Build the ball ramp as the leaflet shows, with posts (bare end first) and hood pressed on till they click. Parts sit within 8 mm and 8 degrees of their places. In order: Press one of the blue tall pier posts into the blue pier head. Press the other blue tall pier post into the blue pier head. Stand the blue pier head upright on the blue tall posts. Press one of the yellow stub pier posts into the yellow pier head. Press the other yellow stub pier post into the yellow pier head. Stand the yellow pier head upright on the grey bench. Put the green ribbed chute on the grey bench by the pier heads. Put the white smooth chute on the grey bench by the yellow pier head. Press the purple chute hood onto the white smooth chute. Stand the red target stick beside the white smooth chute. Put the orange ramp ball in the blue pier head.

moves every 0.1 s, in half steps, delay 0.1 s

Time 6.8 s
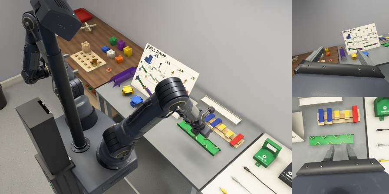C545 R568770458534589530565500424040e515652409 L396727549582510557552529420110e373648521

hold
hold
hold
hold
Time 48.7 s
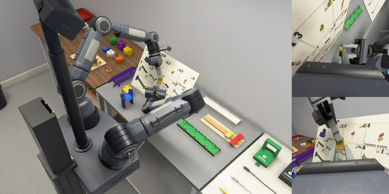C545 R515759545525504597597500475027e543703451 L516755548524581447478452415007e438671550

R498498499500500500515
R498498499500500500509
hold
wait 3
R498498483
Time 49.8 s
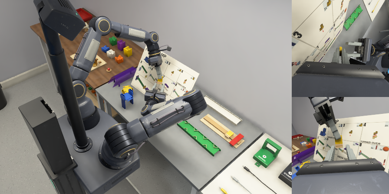C545 R516759536527506596596500473036e545701447 L515755548523582447476452416006e437671550

R603528428472518519500e507438413 L414530523511540479500
R606530431469518520500 L399536529512546477500
R607530434469518520500 L397538530511548474500
R610528431469520520500 L394538530511548474500
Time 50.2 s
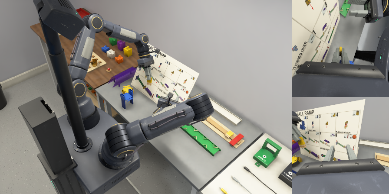C545 R537766521536530588592506460039e546689428 L498762553521582447446464423006e426670555

R607528429470520518500 L395536529513548475500e437512521
R607528429470520518500 L395538529513550475500
R606526431469518520500e473456486 L395538529510550476500
R603526432469518520500 L407540526511544479500
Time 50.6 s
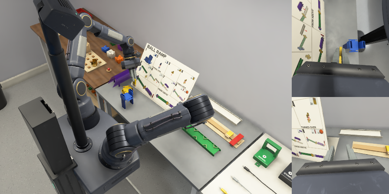C545 R562772505542555572583508445039e542678416 L474771560518584448416485447006e412672559

R605528428468518517500 L421546522510536480500
R603528428470518518500 L448544513506524488500
R603526427469520520500 L477536506503512495500
R601528431470520518500 L495522502
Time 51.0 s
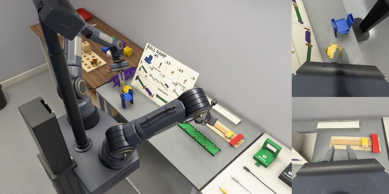C545 R585779490541575552574506433039e538672419 L458780565516584449404500471006e403676562

R595532439471516517500 L498508499
R571538454477512513500e513542557 L499500497
R535538480e518540530
R511532492e513528514
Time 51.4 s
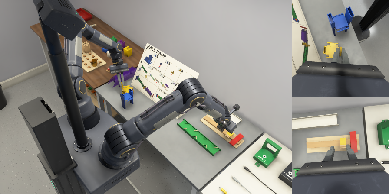C545 R605786478535588531565501424039e538676433 L457784565515585449404501473006e403678563

Re505514507
hold
R497498501500502500500
hold
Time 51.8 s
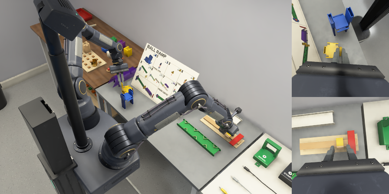C545 R607790477535589530564500423039e540679435 L457784565515585449404501473006e403678563

R498500499500500500500
hold
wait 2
L498502499
L498506499
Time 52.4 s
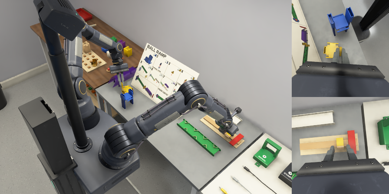C545 R607790477535589529564500423039e539679435 L457783565515585449404501473006e403678563

L498508499499500502500
L502508501
L504508502
L502508501
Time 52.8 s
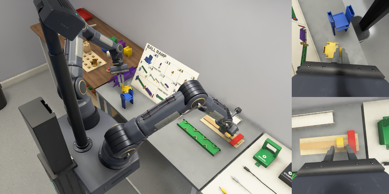C545 R607790477535589529564500423039e539679435 L457785565514585449404500473006e404679564

L499510497
L499510497
L498508499502500501500
L498504504
